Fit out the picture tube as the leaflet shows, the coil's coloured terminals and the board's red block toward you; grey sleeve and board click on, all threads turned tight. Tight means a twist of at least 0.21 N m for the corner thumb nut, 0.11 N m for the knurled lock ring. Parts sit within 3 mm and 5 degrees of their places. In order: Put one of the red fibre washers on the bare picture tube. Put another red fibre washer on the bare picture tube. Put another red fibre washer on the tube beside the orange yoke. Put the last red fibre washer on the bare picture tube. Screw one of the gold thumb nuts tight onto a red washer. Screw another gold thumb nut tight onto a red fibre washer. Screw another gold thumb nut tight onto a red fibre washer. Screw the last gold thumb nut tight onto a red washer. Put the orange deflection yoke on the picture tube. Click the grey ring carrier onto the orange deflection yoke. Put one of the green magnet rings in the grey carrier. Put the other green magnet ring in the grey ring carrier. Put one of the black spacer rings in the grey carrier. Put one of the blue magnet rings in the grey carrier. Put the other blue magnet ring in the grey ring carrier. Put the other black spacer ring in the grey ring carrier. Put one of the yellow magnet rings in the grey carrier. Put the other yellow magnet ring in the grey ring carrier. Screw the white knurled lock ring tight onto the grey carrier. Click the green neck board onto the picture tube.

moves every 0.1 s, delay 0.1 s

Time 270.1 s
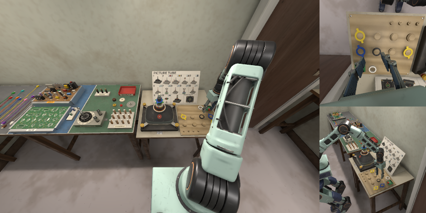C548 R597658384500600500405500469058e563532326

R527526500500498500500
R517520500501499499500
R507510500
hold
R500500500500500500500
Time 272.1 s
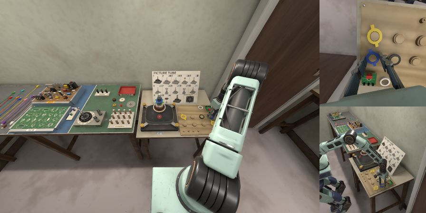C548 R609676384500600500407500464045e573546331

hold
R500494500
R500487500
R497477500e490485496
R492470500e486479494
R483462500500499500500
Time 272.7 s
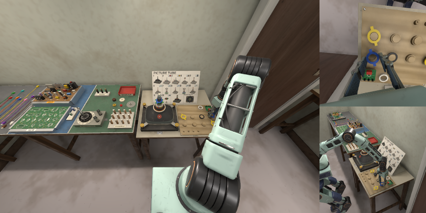C548 R608669384500600501406500465045e571542330

R475459499500498500500
R467459500499497500500
R463461500499496500500
R461465499499496500500
R459466499500496500500
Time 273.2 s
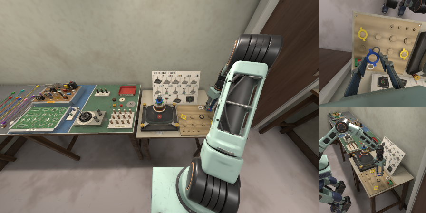C548 R592647384500600501408501460045e559526323

R457468499500495501500
R456469499499495501500
R456471499499496500500
R455472499499495500500
R453473499499495501500
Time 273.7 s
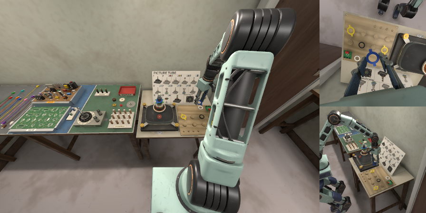C548 R568630384501600501412501452045e546514314

R454474499500495501500
R454476499500496500500
R453477499499496500500
R451478500499495501500
R452479500500495501500
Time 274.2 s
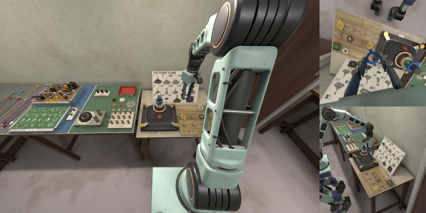C548 R542616384501600500417501444045e536507305

R451479499500496500500
R450480499500496500500
R449483499500496501500
R451487499500496501500
R454492499500497500500
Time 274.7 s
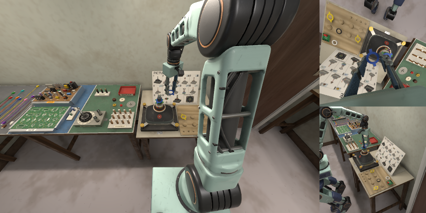C548 R515605383500600501422501438045e528505301

R460498499
R474506500
R487513500500499501500
R495518500
R499520500
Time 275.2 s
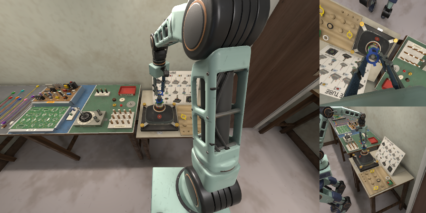C548 R499608383500600501423501436045e523506303

R500519500
R500516500
R500510500
R501504500
hold
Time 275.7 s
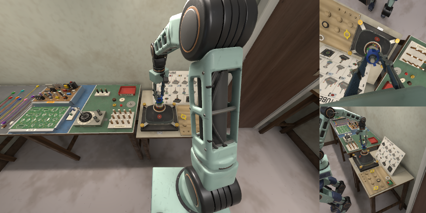C548 R499616383500600501423500436045e522508306

hold
R500501500
R500502500
R500504500
R499505500
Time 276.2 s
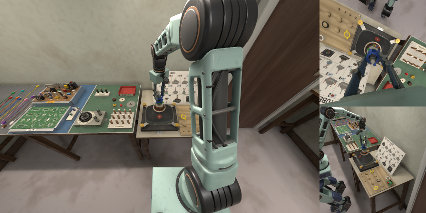C548 R499617383500600501423500436045e522508306

R499506501
R500508501
R501511500
R500514499
R500510500
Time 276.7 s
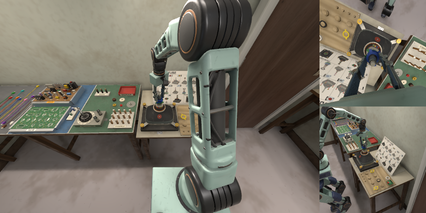C548 R499621383500600501423500436045e522510308

R500504500
hold
R500500500
hold
hold
R500500500500500500510
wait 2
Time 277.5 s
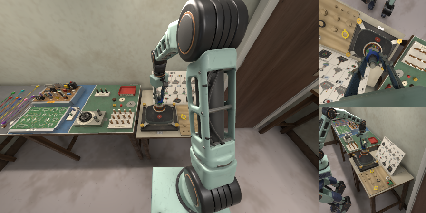C548 R499623383500600501423500436046e521510309

hold
hold
hold
R500491500
R500481500
R500470500
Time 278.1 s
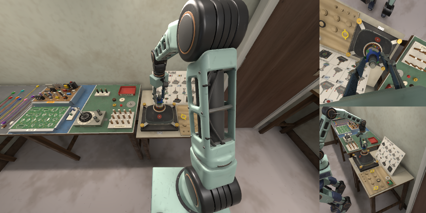C548 R499622383500600501423500436055e522510308

R501464500
R504464500499501500500
R510471500
R522486501500502500500
R533498501500503500500
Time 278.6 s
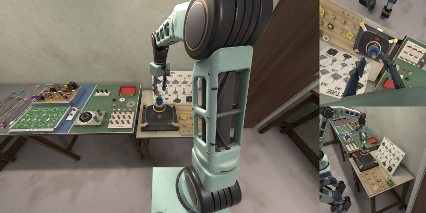C548 R502605383500600500423500436055e524506303

R541510501500503500500
R545518501500504500500
R546523501500505500500
R546525501500505500500
R543527501500505500500
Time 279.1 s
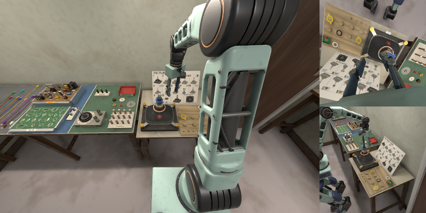C548 R524610384500600500419500442055e530505303

R542528501500505499500
R541529500500505499500
R542530501500505500500
R541531501500505500500
R540532501500505499500
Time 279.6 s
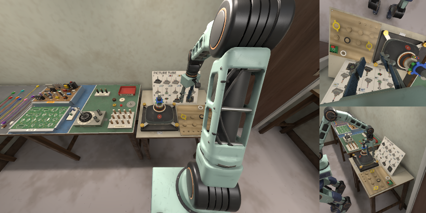C548 R547626384499600500413499450055e538510310

R539532501500505499500
R538532501501505500500e514516518
R539534501501505500500
R538535501501505499500
R537536501500505499500
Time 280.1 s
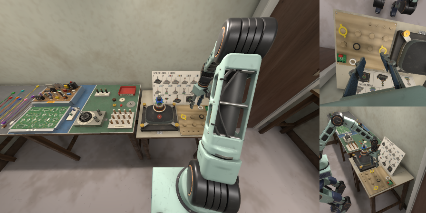C548 R569644384499600500409499459055e547519320

R535535501500504500500
R532537500501503500500
R528536500
R520530500500501499500
R510522501
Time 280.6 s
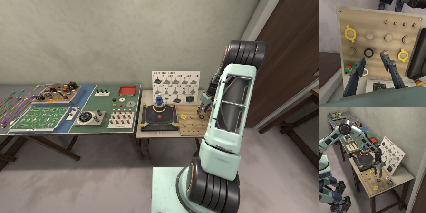C548 R587664384499600500407499465055e559533329

R503512500
hold
R500499500501500500500
hold
hold
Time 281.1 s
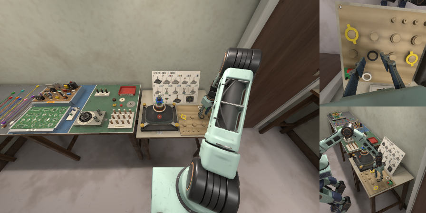C548 R590670384500600500406500465055e561537331

R500505500
R500509500
R500510500
R500509500
R500508500
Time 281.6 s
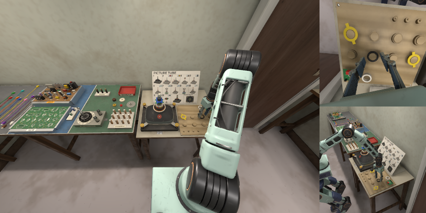C548 R590673384500600500406500465055e562539332

R500506500
hold
hold
R500500500500500500484
hold
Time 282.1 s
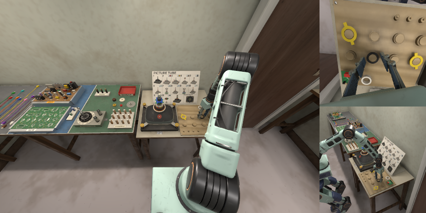C548 R590676384500600500406500465055e562540333

hold
hold
hold
hold
R500495500
R499488500
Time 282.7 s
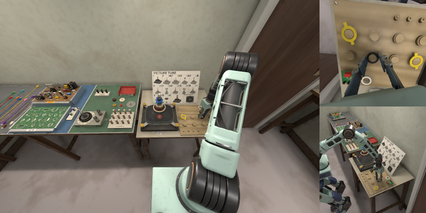C548 R590676384500600500406500465042e562540333

R497478500
R494471500
R487463499
R479458500
R472457499
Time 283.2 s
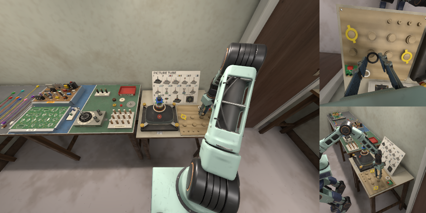C548 R587663384500600501406500465042e558531328

R469459499
R466463499
R463464500
R461465500
R461467499
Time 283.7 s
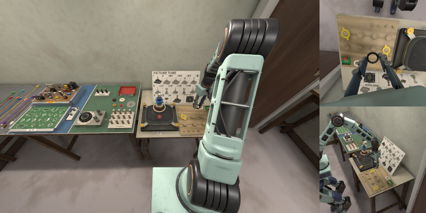C548 R569641384500600501406500465042e546517318

R461469499
R459470499
R457471499
R456472499
R456473499
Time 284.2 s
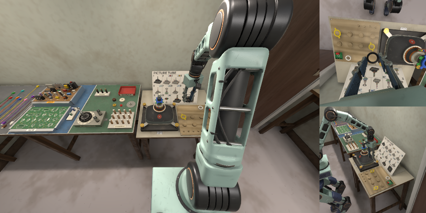C548 R546623384500600501406500465042e536509308

R456474499
R455476500
R454478499
R453480499
R452482499
